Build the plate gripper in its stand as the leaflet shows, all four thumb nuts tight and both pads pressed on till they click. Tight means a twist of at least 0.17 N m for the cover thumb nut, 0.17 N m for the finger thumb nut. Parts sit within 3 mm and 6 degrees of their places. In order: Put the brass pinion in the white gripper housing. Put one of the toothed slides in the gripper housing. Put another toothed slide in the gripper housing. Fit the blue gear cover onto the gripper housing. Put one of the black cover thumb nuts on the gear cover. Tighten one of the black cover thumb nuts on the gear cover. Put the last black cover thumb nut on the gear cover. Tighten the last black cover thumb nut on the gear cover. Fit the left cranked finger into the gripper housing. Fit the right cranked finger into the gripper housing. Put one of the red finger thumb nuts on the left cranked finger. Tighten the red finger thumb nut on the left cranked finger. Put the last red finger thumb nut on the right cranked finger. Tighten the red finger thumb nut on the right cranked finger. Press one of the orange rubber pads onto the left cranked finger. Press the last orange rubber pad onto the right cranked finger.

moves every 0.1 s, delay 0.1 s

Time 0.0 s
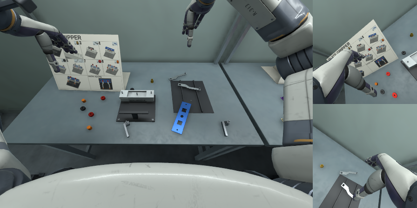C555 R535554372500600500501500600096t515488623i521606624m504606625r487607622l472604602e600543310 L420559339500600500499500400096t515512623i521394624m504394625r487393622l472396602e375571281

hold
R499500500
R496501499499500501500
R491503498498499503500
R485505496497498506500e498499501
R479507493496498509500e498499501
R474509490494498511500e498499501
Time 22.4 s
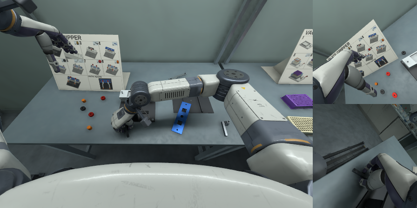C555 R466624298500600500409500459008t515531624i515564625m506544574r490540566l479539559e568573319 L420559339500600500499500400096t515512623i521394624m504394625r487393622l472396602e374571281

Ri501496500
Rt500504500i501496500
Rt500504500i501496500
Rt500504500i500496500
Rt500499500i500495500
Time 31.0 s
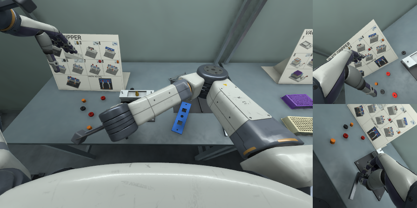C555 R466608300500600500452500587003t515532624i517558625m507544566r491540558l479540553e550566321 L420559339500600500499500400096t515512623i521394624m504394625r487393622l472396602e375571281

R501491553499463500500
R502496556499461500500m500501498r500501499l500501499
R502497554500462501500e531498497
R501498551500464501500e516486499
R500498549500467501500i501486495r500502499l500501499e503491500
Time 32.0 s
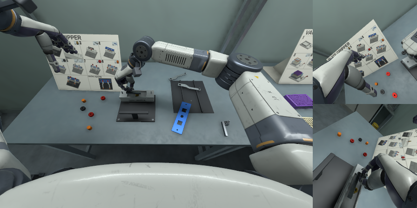C555 R466602343500600499400500502004t515533624i516558625m506545562r490543556l478542551e568561321 L420559339500600500499500400096t515512623i521394624m504394625r487393622l472396602e374571280

hold
hold
R500501501499501499500
R500503501496501498500
R499505500493501498500
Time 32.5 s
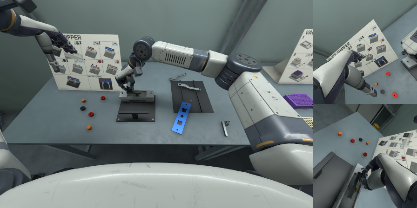C555 R466602343501600499400501501004t515533624i516558625m506545562r490543556l478542551e567560321 L420559339500600500499500400096t515512623i521394624m504394625r487393622l472396602e374571281

R500506500493501498500
R500506500
R500506500
R500506500
R500506500
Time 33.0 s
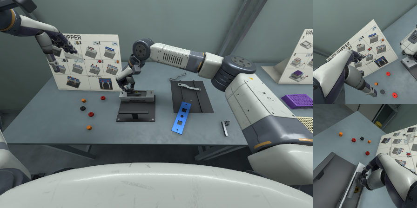C555 R466605343503600491400503502004t515533624i516558625m506545562r490543556l478542551e565562321 L420559339500600500499500400096t515512623i521394624m504394625r487393622l472396602e375571281

R500505500
R500505499
R500504499
hold
hold
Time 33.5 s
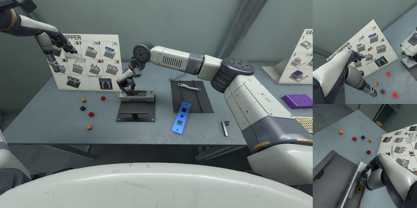C555 R466608343503600491400503502004t515533624i516558625m506545562r490543556l478542551e565564321 L420559339500600500499500400096t515512623i521394624m504394625r487393622l472396602e375571281

hold
R500500500t501508498i501493498
Rt500501500i500499500
Rt500498500i500502500
Rt500496500i499504500
Rt500494499i499507499m500500502r500499502l500499501
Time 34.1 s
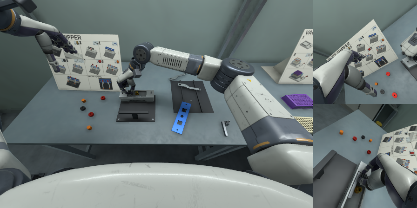C555 R466608343503600491400503502006t515531624i516560626m506545562r490543556l478542551e565564321 L420559339500600500499500400096t515512623i521394624m504394625r487393622l472396602e375571281

Rt500496500m500499507r500497503l501497503
Ri500504500m500499505r500498506l500499504
Rm500498505r500499504l500499503
R500491500m500498504r500500503l500500506
R501474499r500500502
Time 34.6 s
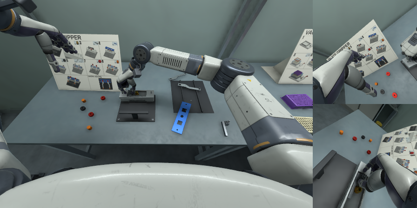C555 R466608343503600491400503502014t515526624i515567625m507543569r490540561l478540555e565564321 L420559339500600500499500400096t515512623i521394624m504394625r487393622l472396602e375571281

R512467496500496500500m500500502r500500502
R530475490500489500500m500501502r500500502e524490498
R546489487500484501500r500500502e539500494
R553498485500482501500r500500502
R555503484500482501500m500501501r500500502
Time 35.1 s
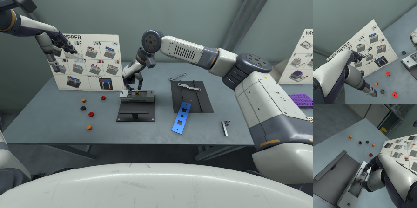C555 R481597338503600493401502484013t515527624i515567625m507542573r490540565l478540559e578561319 L420559339500600500499500400096t515512623i521394624m504394625r487393622l472396602e374571281

R554504483500481501500m500501501
R554504483500481501500e539509485
R554504484500481500500m499501501e537505484
R555504484500481500500e537503482
R555504484500481500500m500500501
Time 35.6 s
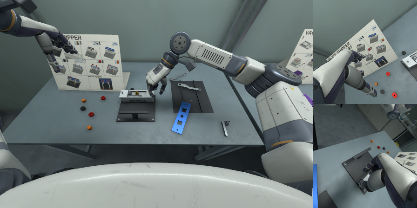C555 R506599331503600495410501456014t515527624i515567625m506543574r490540566l478540559e595564313 L420559339500600500499500400096t515512623i521394624m504394625r487393622l472396602e374571281

R554504484500481501500
R554505483500481501500
R555505483500481500500
R554504484500481500500e528499477
R554504484500481500500e527497476
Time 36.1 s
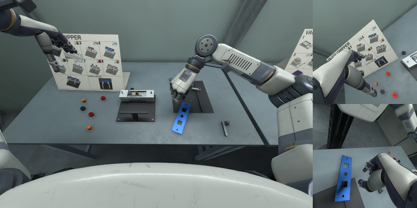C555 R533601323503600498429500430014t515527624i515567625m507543574r490540566l478540559e612567302 L420559339500600500499500400096t515512623i521394624m504394625r487393622l472396602e374571281

R555504483500481500500e526499474
R555504483500481500500e526499472
R555504484500481500500e524497472
R554504484500481500500e523496471
R554504484500481500500e522496469
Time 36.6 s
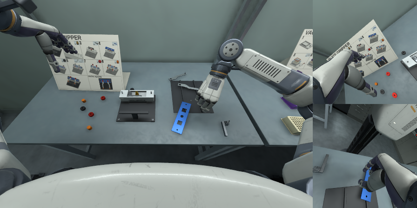C555 R560602315502600500455501411014t515527624i515567625m507543574r490540566l478540559e625566289 L420559339500600500499500400096t515512623i521394624m504394625r487393622l472396602e374571281

R555504483500481500500e522489467
R555504483500481500500e520485467
R549507485500483500500e517488469
R535512489499487500500e511493478
R521514494499492500500
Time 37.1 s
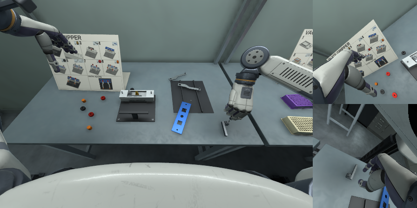C555 R586605307500600501485501401014t515527624i515567625m507543574r490540566l478540559e636561272 L420559339500600500499500400096t515512623i521394624m504394625r487393622l472396602e374571281

R509508498
hold
R500500500
hold
R500502500t500497500i500503500
R499513500
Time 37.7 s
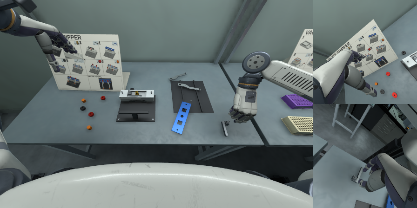C555 R590608306500600500489500401014t515527624i515567625m507543574r490540566l478540559e638560269 L420559339500600500499500400096t515512623i521394624m504394625r487393622l472396602e375571281

R499523501
R499527500
R499524500
R500520500
R500517500
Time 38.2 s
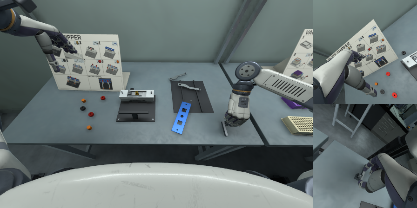C555 R589617306501600500489500401018t515524624i515570626m507543575r490540566l478540559e637563269 L420559339500600500499500400096t515512623i521394624m504394625r487393622l472396602e375571281

R500511500
hold
hold
hold
Rt500505500i500495500
hold
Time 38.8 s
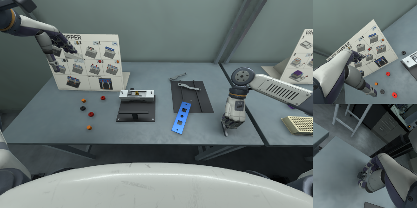C555 R589622306500600500489500401018t515524624i515570626m507543575r490540566l478540559e637565269 L420559339500600500499500400096t515512623i521394624m504394625r487393622l472396602e375571281

Rt500505500i500495500
Rt500504500i500494500
Rt500504500i500495500
Rt500504500i500494500
Rt500504500i501494500
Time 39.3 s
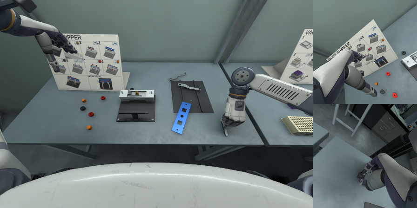C555 R589622306500600500489500401006t515531624i515562626m507543574r490540566l478540559e637565269 L420559339500600500499500400096t515512623i521394624m504394625r487393622l472396602e375571281

Rt500504500i500499500
Rt500504499i501495498m500500499
Rt501509497i502489496m500500497r500500498l501500498
Rt502515495i503483494r500500497
Rt501515495m500500497l501500497
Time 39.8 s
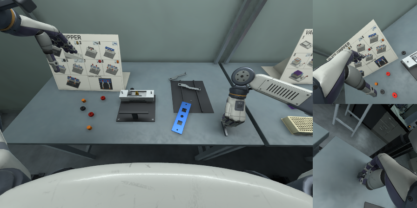C555 R589622306500600500489500401003t515533624i516559626m507543572r490540564l479540558e637565269 L420559339500600500499500400096t515512623i521394624m504394625r487393622l472396602e375571281

R500498500t501516495i502484494m500500497r500500497
R500496500m500500497r500500497l500500498
R495489502501502500500m500500497l500500498
R486480505500506500500m500500497r500500497l500500498
R473477510500511501500
